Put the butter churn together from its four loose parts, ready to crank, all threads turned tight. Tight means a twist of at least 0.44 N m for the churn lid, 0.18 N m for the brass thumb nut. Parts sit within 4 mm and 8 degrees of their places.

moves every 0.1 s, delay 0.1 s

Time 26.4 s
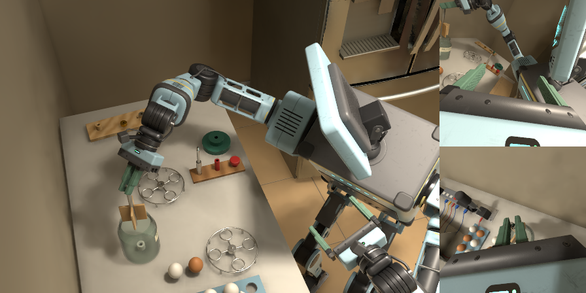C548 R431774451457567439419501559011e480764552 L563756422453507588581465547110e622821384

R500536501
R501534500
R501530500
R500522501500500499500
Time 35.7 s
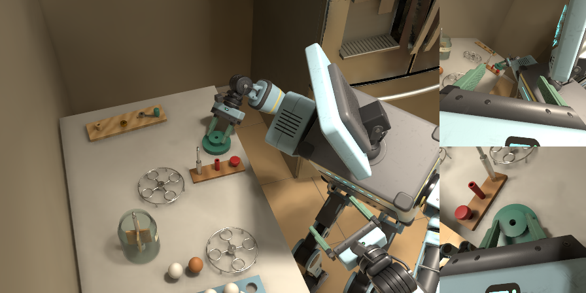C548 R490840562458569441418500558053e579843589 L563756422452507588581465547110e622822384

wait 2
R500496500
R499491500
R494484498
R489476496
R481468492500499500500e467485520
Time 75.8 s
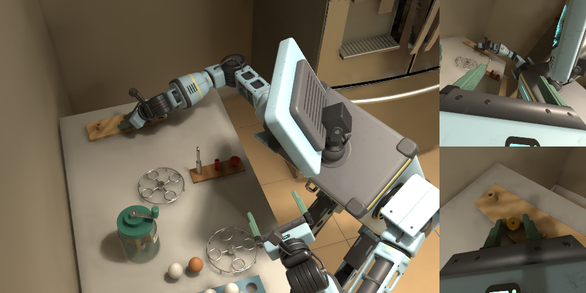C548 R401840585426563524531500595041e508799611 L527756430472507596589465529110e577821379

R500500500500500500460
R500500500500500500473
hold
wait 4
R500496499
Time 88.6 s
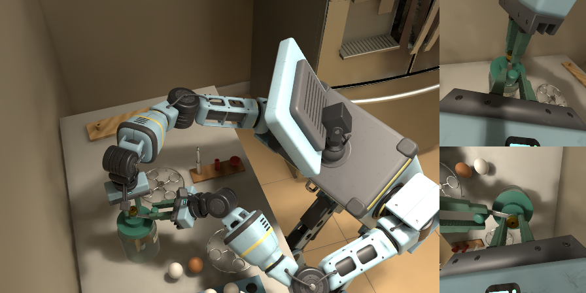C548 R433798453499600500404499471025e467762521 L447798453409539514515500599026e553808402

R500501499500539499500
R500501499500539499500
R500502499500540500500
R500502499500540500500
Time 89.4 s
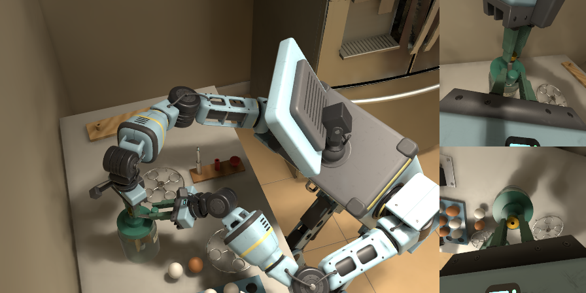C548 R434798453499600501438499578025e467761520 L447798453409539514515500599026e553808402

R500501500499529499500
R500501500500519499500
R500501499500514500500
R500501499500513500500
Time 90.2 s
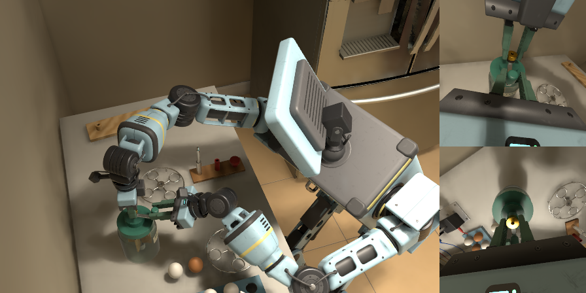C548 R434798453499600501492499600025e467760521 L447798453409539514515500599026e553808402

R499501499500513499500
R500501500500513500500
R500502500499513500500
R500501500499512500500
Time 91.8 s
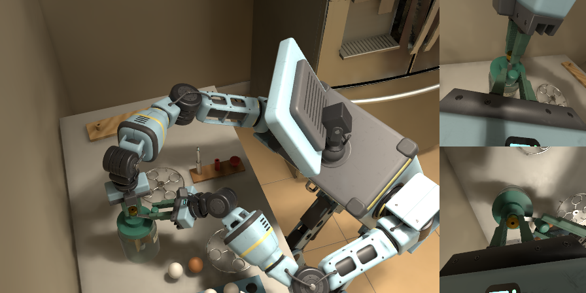C548 R434799453499600501596501527025e468758521 L447798453409539514515500599026e553808402

R500501500500529500500
R500501500500513500500
hold
hold
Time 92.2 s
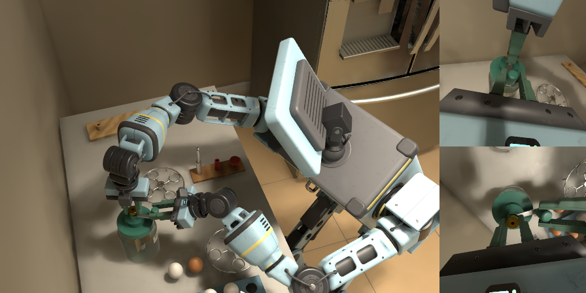C548 R434799453499600501600501494025e468757521 L447798453409539514515500599026e553808402

R500501500500500499511
hold
R500501500500499500500
hold
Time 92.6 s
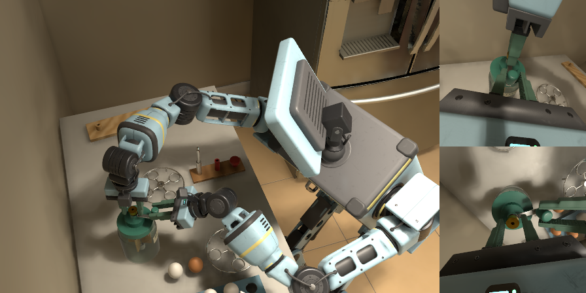C548 R434799453500600501600500493036e468758521 L447798453409539514515500599026e553808402

R499499500500494500500
R499500500500474500500
R499501500499454499500
R500500500499446499500
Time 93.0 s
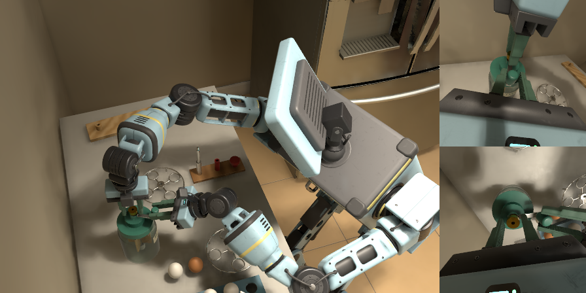C548 R433799453500600501598500520036e468758521 L447798453409539514515500599026e553808402

R500499500500445500500
R500500500500444501500e500500500
R500501500500444500500
R500500500499444500500
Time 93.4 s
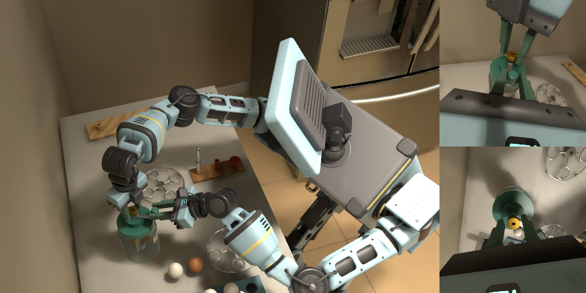C548 R433799453500600500550500586036e467760520 L447798453409539514515500599026e553808402

R500500500499444500500
R500500500500444500500
R500500500500444500500
R500500500500444500500
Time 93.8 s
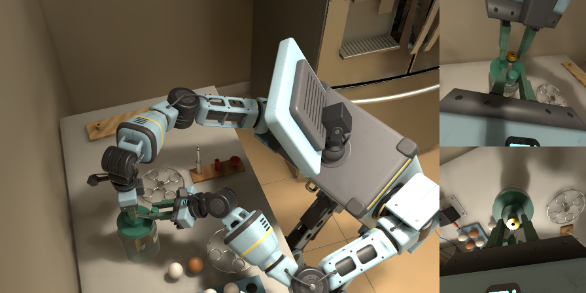C548 R433799453501600500468500595036e467762520 L447798453409539514515500599026e553808402

R500500500499444500500
R500500500499444500500e500500501
R499500500499445500500
R500500500500444501500
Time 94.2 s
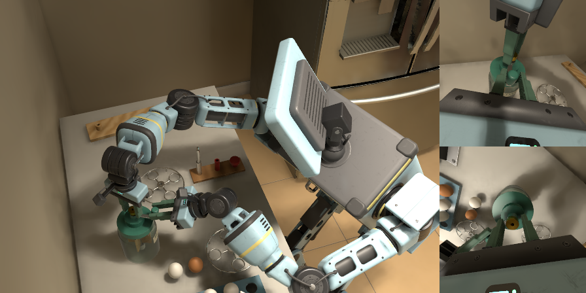C548 R433799453500600500408500539036e466763520 L447798453409539514515500599026e553808402

R500500500500444501500 L500500500
R500500500500444500500
R500500500500444499500
R500500500500444500500
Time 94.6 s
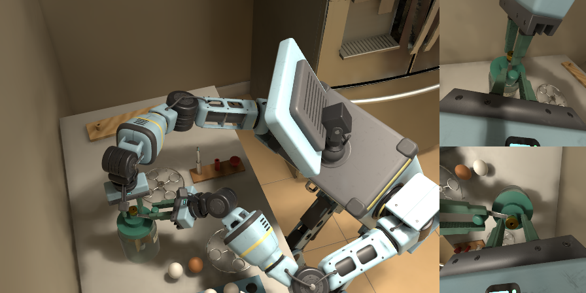C548 R433799453500600501410500457036e466764520 L447798453409539514515500599026e553808402

R500500499499444500500
R500500500499444500500e500499502
R500500500500444500500
R500500500500445500500
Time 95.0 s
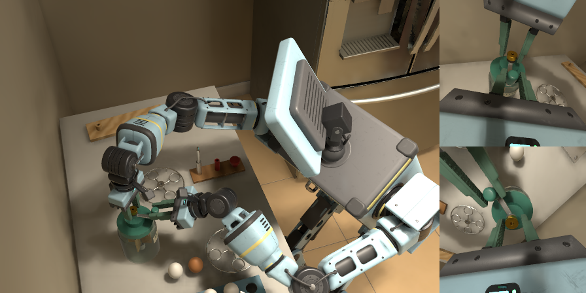C548 R433799453500600500472500404036e466765520 L447798453409539514515500599026e553808402

R500501500500444500500
R500500500499444500500
R500500500500450500464
R500500500500470500500
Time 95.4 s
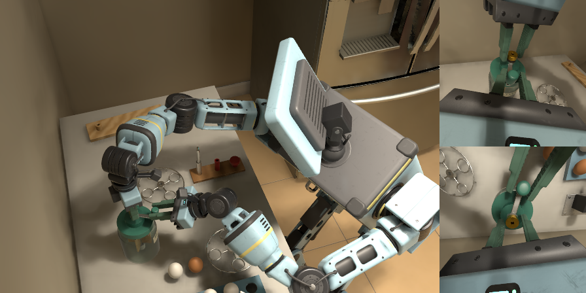C548 R433799453500600500552500415036e465766520 L447798453409539514515500599026e553808402

R500500500500490500500
R500500500
hold
R500500500500500500500
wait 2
R500500500500523500500
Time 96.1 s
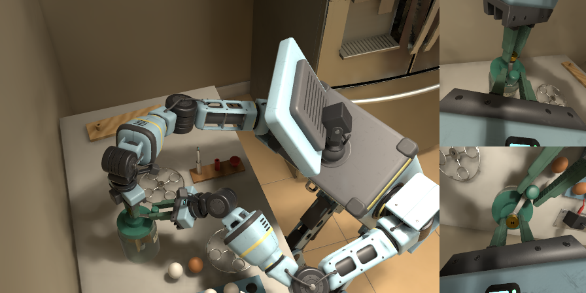C548 R433799453500600500566500425025e465767520 L447798453409539514515500599026e553808402

R500500500500547500500
R500500500500555500500e501494501
R500500500501555500500
R501500500500555500500
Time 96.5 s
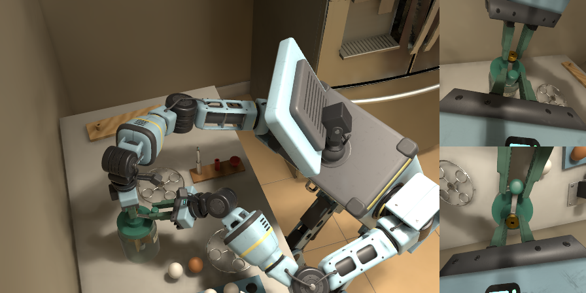C548 R433799453500600500517500401025e465766520 L447798453409539514515500599026e553808402

R501500500500555500500
R500500499500555499500
R500500499500556499500
R501500499500556499500
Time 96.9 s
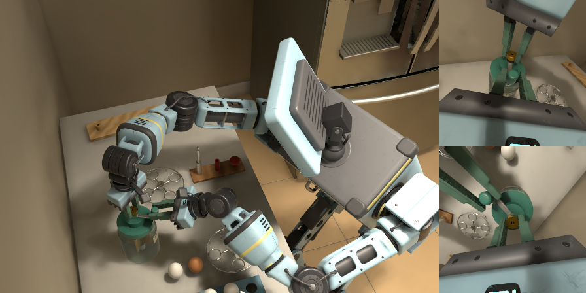C548 R433799453500600500439500421025e466765520 L447798453409539514515500599026e553808402

R501501499500555499500
R500501499500555499500
R500501499500556499500e502494501
R500501499501556499500
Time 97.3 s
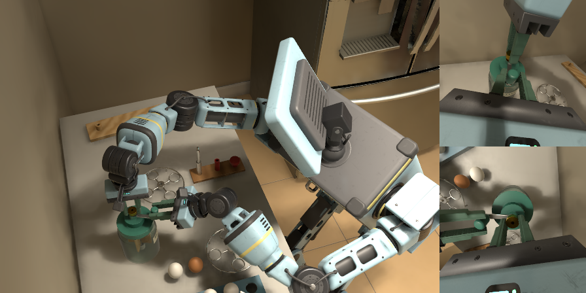C548 R433799453500600500400500493025e466764520 L447798453409539514515500599026e553808402

R500501499500555500500
R500501499500555500500
R499501500500556499500
R499501499500556499500
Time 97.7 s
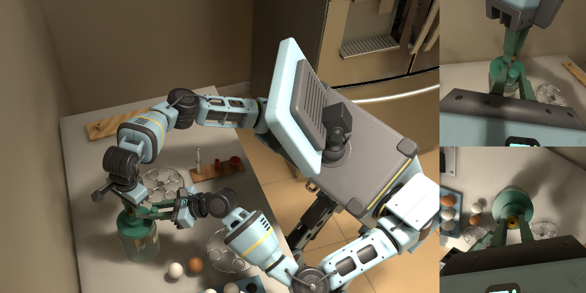C548 R434799453500600500428500569025e466762520 L447798453409539514515500599026e553808402

R499501499500553500500
R499501500500540500500
R499501500500526500500
R499501500500520500500
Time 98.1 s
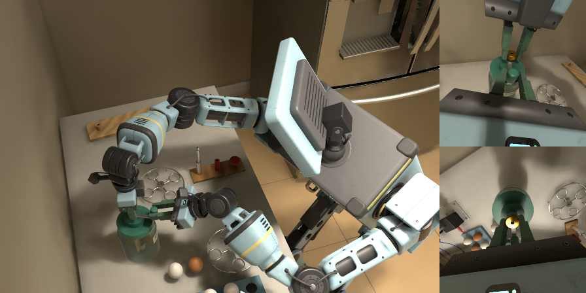C548 R434799453500600501494499600025e467761520 L447798453409539514515500599026e553808402

R499501500500518500500
R499501500500518500500
R499501500500521500500
R499501500500534500500e502495501
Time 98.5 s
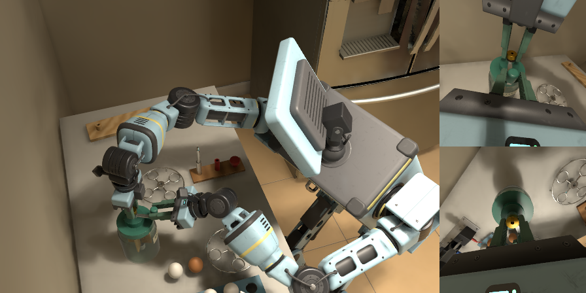C548 R434799453500600501523499597025e467761520 L447798453409539514515500599026e553808402

R499501500500547500500
R499501500500554500500
R499501501500556500500
R499501501500556499500
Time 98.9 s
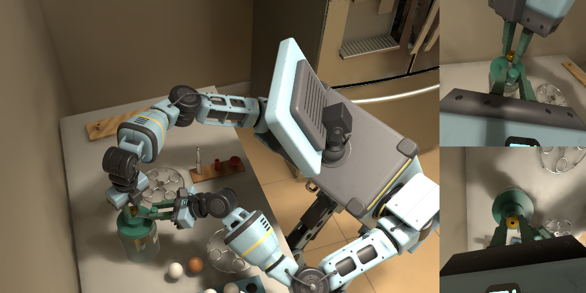C548 R434799453500600501577500564025e468759520 L447798453409539514515500599026e553808402

R499501501500551499500
R500501500500532500500
hold
hold
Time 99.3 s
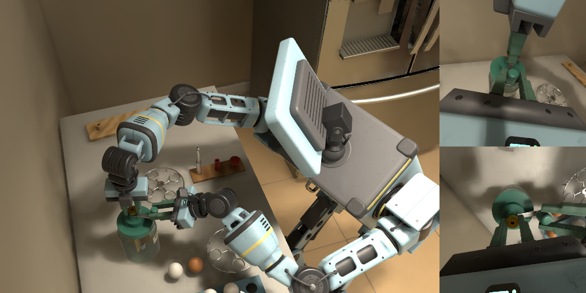C548 R433799453500600500600500501025e468758520 L447798453409539514515500599026e553808401

hold
R500501501500500499511
hold
hold
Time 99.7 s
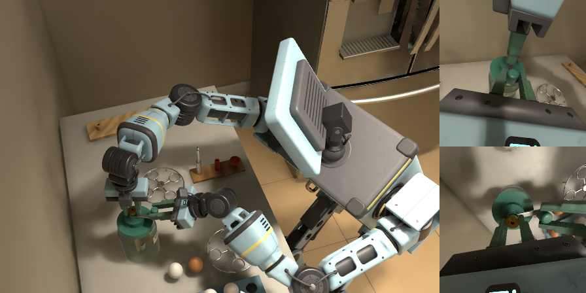C548 R433799453500600501600500499032e468758520 L447798453409539514515500599026e553808401

hold
R500499500499488500500
R500499500499465501500
R500499501500449501500
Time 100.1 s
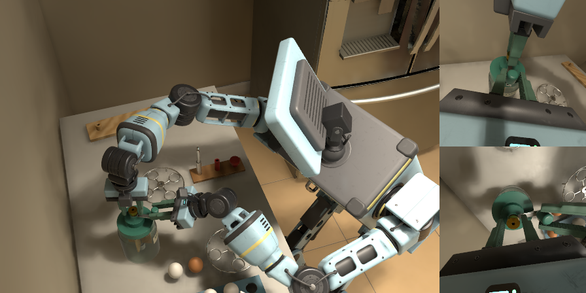C548 R433799453501600500600499506036e468759521 L447798453409539514515500599026e553808402

R500500500500445500500e500501500
R500500500500444500500
R500500500499444500500
R500500500499444500500
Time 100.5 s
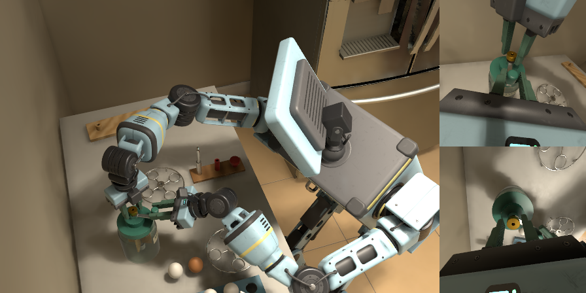C548 R433799453500600500565500576036e467760521 L447798453409539514515500599026e553808402

R499500500500444500500
R500500500500444501500
R500500499499444500500
R500500500500444500500
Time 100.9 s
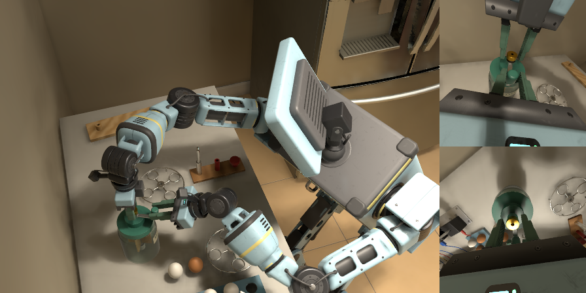C548 R433799453500600500486500599036e466762521 L447798453409539514515500599026e553808402

R500500500500444501500e500500500
R500500500499444500500
R500500500499444500500
R500500500500445500500
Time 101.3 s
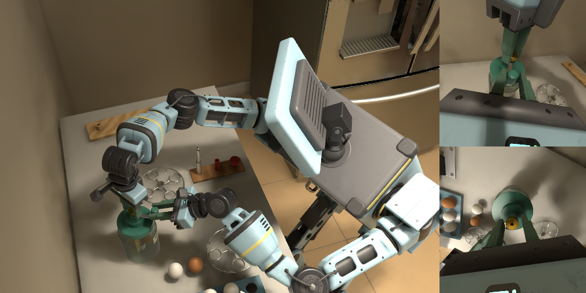C548 R433799453500600500417500555036e466763521 L447798453409539514515500599026e553808402

R500500500500445500500
R500500500499444500500
R500500500499444501500
R500500500500444501500e500499499
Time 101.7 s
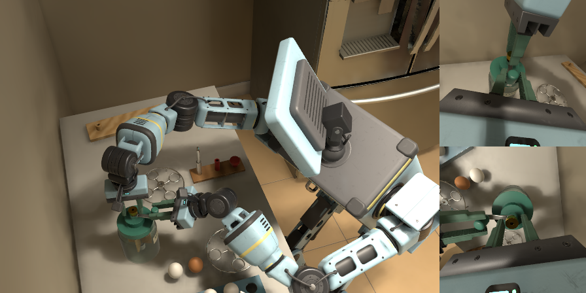C548 R433799453501600500403500475036e466765520 L447798453409539514515500599026e553808402

R500500500500444500500
R500500500500444500500
R500500500500444500500
R500500500500444500500
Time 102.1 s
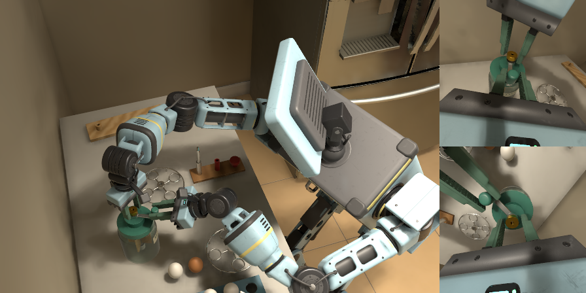C548 R433799453500600500455500411036e466765520 L447798453409539514515500599026e553808401

R500500500500444500500
R500500500500444500500
R500500500499444500500e500499501
R500501500499457500464
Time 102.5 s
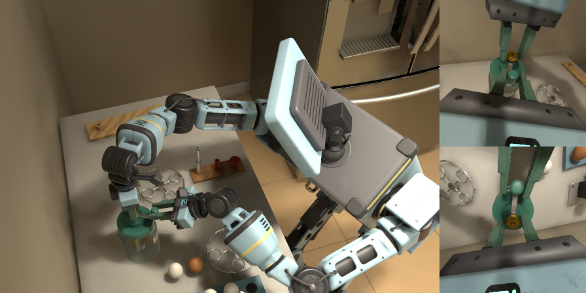C548 R433799453500600500537500407036e465767520 L447798453409539514515500599026e553808402

R500500500500479500500
hold
hold
hold
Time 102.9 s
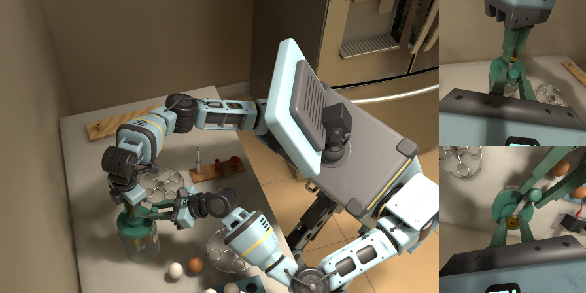C548 R433799453500600500570500429025e465766520 L447798453409539514515500599026e553808402

hold
R500500500500524500500
R500500500500547500500
R500500500501555500500
R500500500501556500500
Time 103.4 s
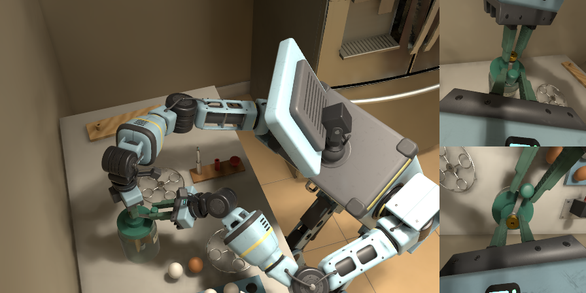C548 R433799453500600500542500409025e465766520 L447798453409539514515500599026e553808402

R500500500500556500500
R500500501500556500500
R500500500500556500500e501495501
R500500500500556499500
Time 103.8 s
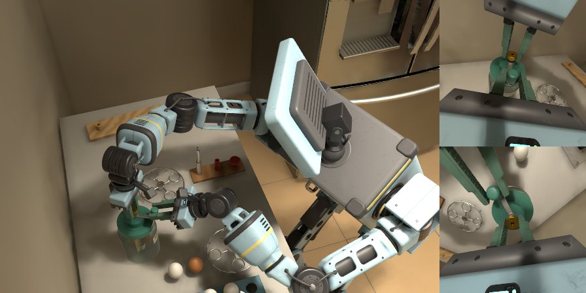C548 R433799453500600500450500413025e465765520 L447798453409539514515500599026e553808402

R500500500500556499500
R500500500501556500500
R500500500501556500500
R500500500500557500500
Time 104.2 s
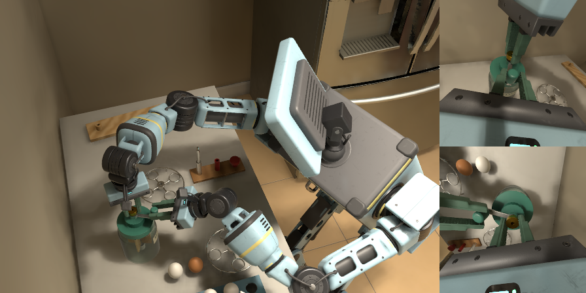C548 R433799453500600500405500469025e466764520 L447798453409539514515500599026e553808402

R500500500500557500500e501496501
R500500500500556499500
R500500500500556499500
R500500500500556500500
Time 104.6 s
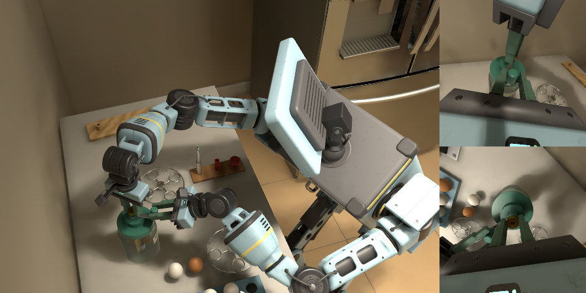C548 R433799453500600500420500560025e466763521 L447798453409539514515500599026e553808401

R500500500500556500500e501495500
R499500500500554499500
R499500500500541499500
R500500500500526500500
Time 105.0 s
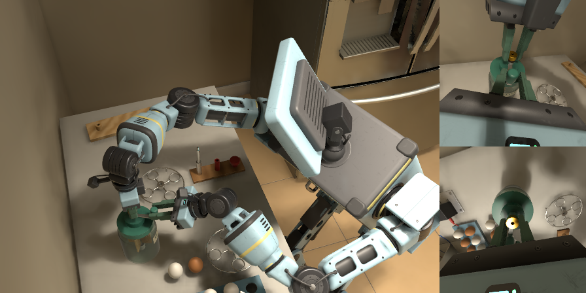C548 R433799453500600500481500598025e467762521 L447798453409539514515500599026e553808401

R500500500500519500500
R499500500500519500500
R499500500500519500500
R500500500500521500500
